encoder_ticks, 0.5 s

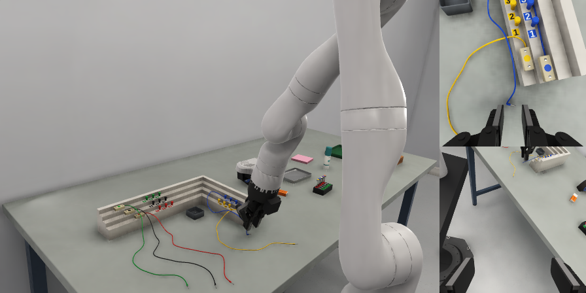R joints 20 -1 3 129 -58 41 123, 348 -58 203, 19 65 -74, 96 3 27, 85. L joints -13 17 6 131 -18 14 9, 435 437 49, 32 6 -94, 43 -90 8, 22. Camera -366 661 511, 94 -14 -30, -13 -99 7
2278,2039,2081,3518,1385,2518,3442,85,1902,2239,2117,3541,1847,2202,2147,22

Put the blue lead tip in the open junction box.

2277,2039,2081,3519,1384,2519,3444,85,2014,2293,2219,3514,1915,2195,2063,22
